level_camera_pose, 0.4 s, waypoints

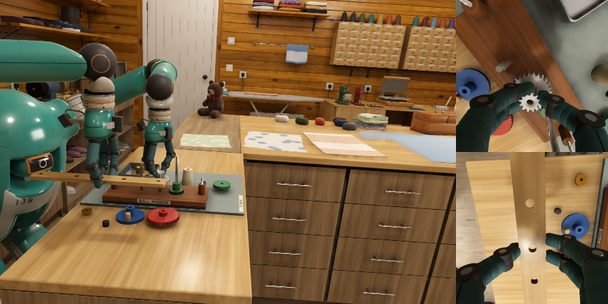R -250 264 652, 0 100 0, 2 0 100, 25, tips 0 -20 145, 12 21 146, -12 21 146. L -175 326 879, 0 100 0, 60 0 80, 8, tips 0 14 145, 12 -5 146, -12 -17 147. Base. Camera 1298, 2 28 96, 100 -6 0
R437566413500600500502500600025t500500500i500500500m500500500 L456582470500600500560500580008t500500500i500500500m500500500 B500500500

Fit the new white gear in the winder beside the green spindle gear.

R437566413500600500502500600010t500541476i500463479m500463480 L456588470500600500560500580000t500491496i500501500m500512496
